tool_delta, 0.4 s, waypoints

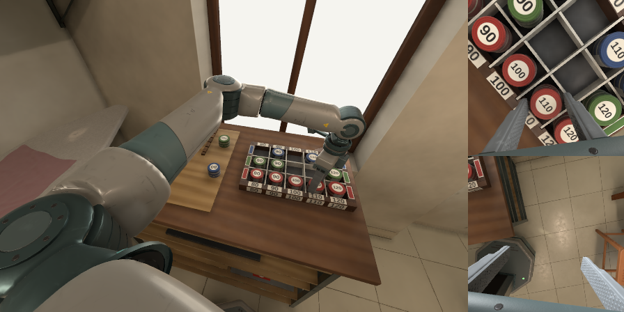R 516 295 67, 0 100 0, 82 0 -57, 128. L 296 527 407, -1 100 0, 68 0 73, 64. Base. Head 35 43. Camera 578, 0 69 72, 100 0 0

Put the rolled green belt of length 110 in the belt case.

R499499500500500500500 L508497474500500500499 B499500500
